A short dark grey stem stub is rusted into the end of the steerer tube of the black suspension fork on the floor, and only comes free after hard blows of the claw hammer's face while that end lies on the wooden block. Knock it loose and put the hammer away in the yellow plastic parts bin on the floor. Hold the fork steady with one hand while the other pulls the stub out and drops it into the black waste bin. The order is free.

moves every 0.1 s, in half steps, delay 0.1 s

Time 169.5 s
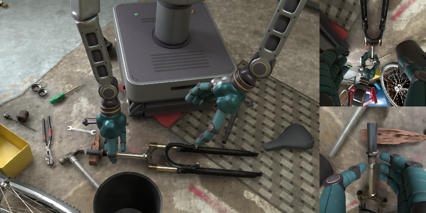C550 R473838464506597475499525597044t500462732i537535735m500535734r463534734e450648519 L559770465452588500501500400176t500603732i537399735m500399734r463399735e615587497

Rt500505500i500495500m500495500r500495500
Rt500505500i500495500
Rt500505500i500495500m500495500r500495500
Rt500505500i500495500m500495500r500495500
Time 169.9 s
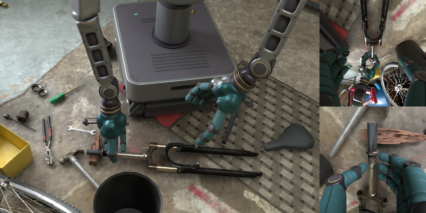C550 R473838464506597475499526597035t500467732i537530735m500530734r463530734e450649519 L559770465452588500501500400176t500603732i537399735m500399734r463399735e615587497

Rt500505500i500495500
Rt500505500i500495500m500495500r500495500
Rt500505500i500495500m500495500r500495500
Rt500499500i500495500
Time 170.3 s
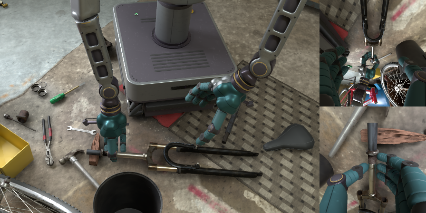C550 R473838464506597475499526597025t500472732i537524735m500525734r463525734e450649519 L559770465452588500501500400176t500603732i537399735m500399734r463399735e615587497

Rt500499500i500495500m500495500r500495500
Ri500500499m500501500r500495500
Ri500501500m500501500r500499500
Rt500507498i500497499m500498499r500499499
Rt500514495i500492498m500493498r500495498
Rt500520492i500488496m500489496r500491496
Rr500490496
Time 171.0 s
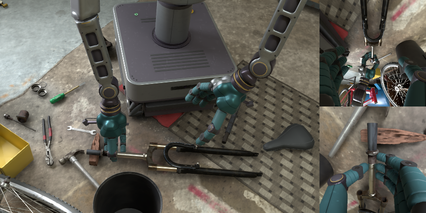C550 R473838464506597475499526597020t500473732i537521735m500521734r463521734e450649519 L559770465452588500501500400176t500603732i537399735m500399734r463399735e615587497

hold
Rt500518493
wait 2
R502492501
hold
R502488501
R502486501501500503500
R502482501
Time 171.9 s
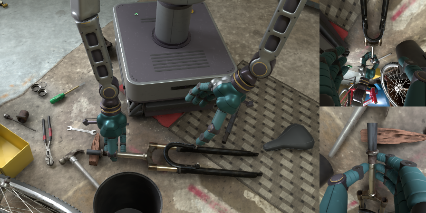C550 R473837464505597475499525597019t500473731i537521734m500521734r463521734e450648519 L559770465452588500501500400176t500603732i537399735m500399734r463399735e615587497

R502480501
R501478498
R501480498499500502500
R501482498
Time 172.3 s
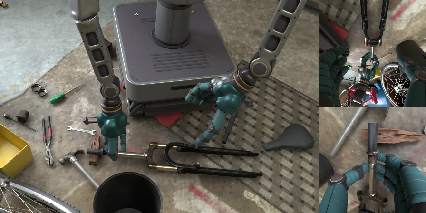C550 R474836464504597475499525597019t500473731i537521735m500521734r463521734e449647518 L559770465452588500501500400176t500603732i537399735m500399734r463399735e615587497

hold
hold
hold
R500488506
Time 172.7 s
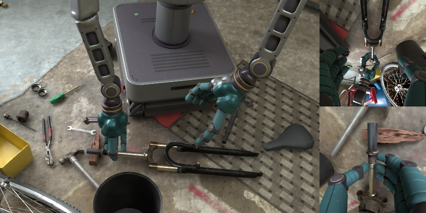C550 R474835464504597475499525597019t500474731i537521735m500521734r463521734e449646517 L559770465452588500501500400176t500603732i537399735m500399734r463399735e615587497

R499488513
R501488520500502500500
R501490524500504500500
R502490522498504499500
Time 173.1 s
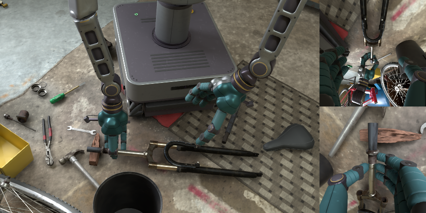C550 R474835466503597475500525597019t500474731i537521735m500521734r463521734e447646518 L559770465452588500501500400176t500603732i537399735m500399734r463399735e615587497

R501494518
R500488515499502497500
R501490509
R500494506
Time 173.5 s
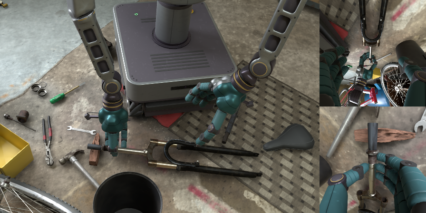C550 R474836470504597475502525597019t500474731i537521735m500521734r463521734e444648522 L559770465452588500501500400176t500603732i537399735m500399734r463399735e615587497

R498500504
R499496502499500497500
R500492500t500517494i500488496
hold
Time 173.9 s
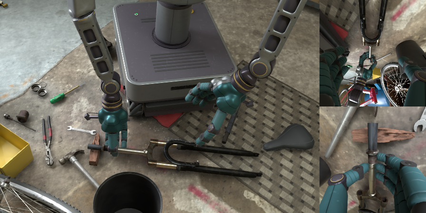C550 R474837470505597475503525597019t500474731i537521735m500521734r463521734e444649523 L559770465452588500501500400176t500603732i537399735m500399734r463399735e615587497

hold
R499488502
hold
hold
hold
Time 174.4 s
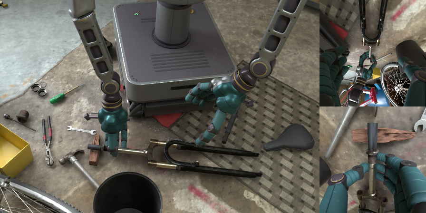C550 R474838470505597475503525597019t500474732i537521735m500521734r463521734e444649523 L559770465452588500501500400176t500603732i537399735m500399734r463399735e615587497

hold
R498490499
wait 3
R499492502
hold
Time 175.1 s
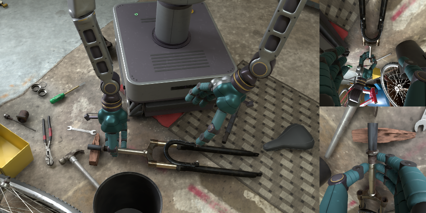C550 R474838470505597475503525597019t500474732i537521735m500521734r463521734e445649523 L559770465452588500501500400176t500603732i537399735m500399734r463399735e615587497

R499494502e521502487
R499494502e526502485
R499494502e521502485
Re515506491
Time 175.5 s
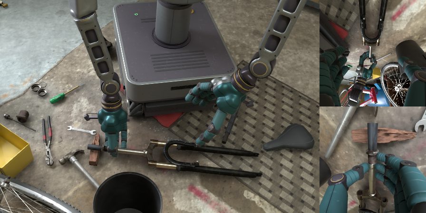C550 R473838470505597474503525597019t500474732i537521735m500521734r463521734e447649522 L559770464452588500501500400176t500603732i537399735m500399734r463399735e615587497

Re507506492
Re508508497
Re508508497
Re510508497
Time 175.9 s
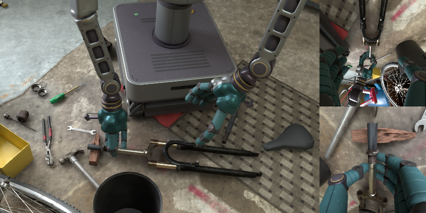C550 R473838470505597474503525597019t500473732i537521735m500521734r463521734e447649522 L559770465452588500501500400176t500603732i537399735m500399734r463399735e615587497

Re510508497
Re510508497
R500502500t500509497i500494497m500495498r500495498e508506497
R500500500t500501500i500499500m500499500r500499500e506506496
Rt500506498i500496499m500498499r500498499e503504497
Rt500513495i500492497m500494498r500494498
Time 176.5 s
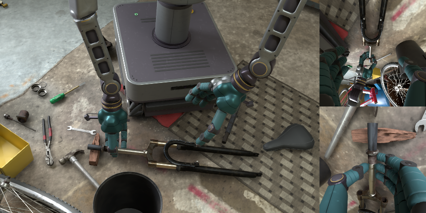C550 R473838470505597474502526597021t500473732i537521735m500522734r463521734e447649521 L559770465452588500501500400176t500603732i537399735m500399734r463399735e615588497

Rt500520493i500488496m500490497r500490497
Rt500519493
hold
hold
R500496500
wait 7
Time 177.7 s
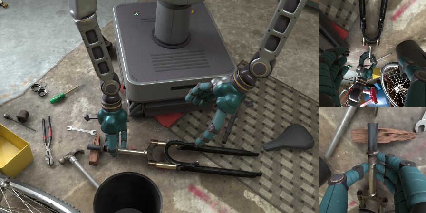C550 R473838470505597475502525597021t500473731i537521735m500522734r463521734e447649521 L559770465452588500501500400176t500603732i537399735m500399734r463399735e615587497

Rt500513495i500492497m500493497r500493497
Rt500504498i500498499m500498499r500498499
Rt500499500i500501500m500501500r500501500
Rt500499500i500501500m500501500r500501500
Rt500498500i500502500m500502500r500502500
Rt500498500i500502500m500503500r500503500
Rt500496500i500504500m500504500r500504500
Ri500503500
Rt500499500i500505499m500503500r500503500
Rr500502500
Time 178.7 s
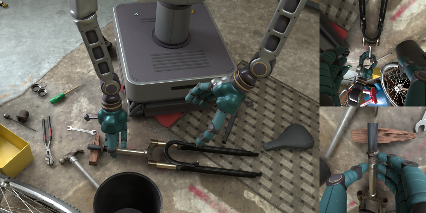C550 R473838470505597475502525597030t500468732i537526735m500527734r463526734e447649521 L559770465452588500501500400176t500603732i537399735m500399734r463399735e615587497

hold
Ri500501500
Rt500503500i500497500m500497500r500497500
Rt500504500i500496500m500495500r500495500
Rt500504500i500496500
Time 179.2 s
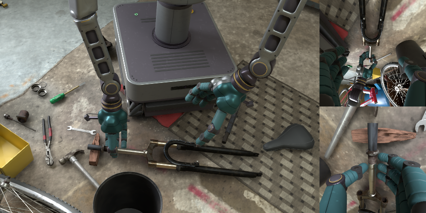C550 R473838470505597475502525597029t500470732i537527734m500527734r463527735e447649521 L559770465452588500501500400176t500603732i537399735m500399734r463399735e615587497

Rt500504500i500496500m500495500r500495500
Rt500499500i500496500m500495500r500495500
Rt500499500i500496500m500499500r500499500
Ri500496500m500501500
Ri500495500r500501500
Rt500505498i500499499m500496499r500496499
Rt500512496i500495498m500492498r500493498
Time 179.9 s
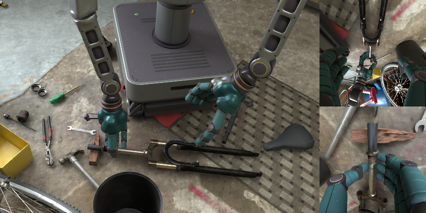C550 R473838470505597475503525597022t500472732i537521735m500522735r463522735e447649521 L559770465452588500501500400176t500603732i537399735m500399734r463399735e615587497

Rt500519493i500492496m500489496r500489496
Ri500491496
Rt500518493i500491496m500490496r500489496
Ri500491497
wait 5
R501492503
hold
hold
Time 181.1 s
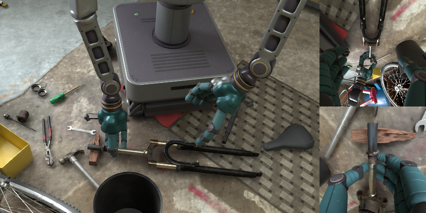C550 R473838470505597475502525597019t500474731i537521734m500521734r463521734e447649521 L559770465452588500501500400176t500603732i537399735m500399734r463399735e615587497

hold
Rt500512496i500493498m500493498r500493498
Rt500504499i500498499m500498499r500498499
Rt500499500i500501500m500501500r500501500
Rt500499500i500501500m500501500r500501500
Rt500498500i500502500m500502500r500502500
Rt500498500i500502500m500502500r500502500
R500496500t500498499i500502499m500502499r500502499
hold
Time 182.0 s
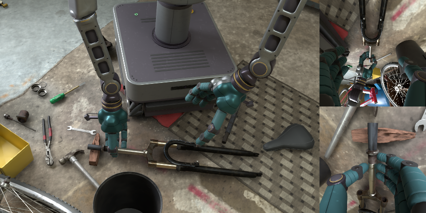C550 R474838470505597475502525597025t500470732i537524735m500524735r463524735e446649521 L559770465452588500501500400176t500603732i537399735m500399734r463399735e615587497

Ri500503500m500503500r500504500
Rt500500501
hold
R499500502i500502500
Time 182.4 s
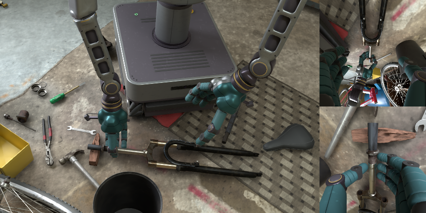C550 R474838470505597475502525597029t500469731i537526734m500527734r463527734e446649521 L559770465452588500501500400176t500603732i537399735m500399734r463399735e615587497

R499504502m500501500
Ri500501500
hold
Rt500501500r500499500
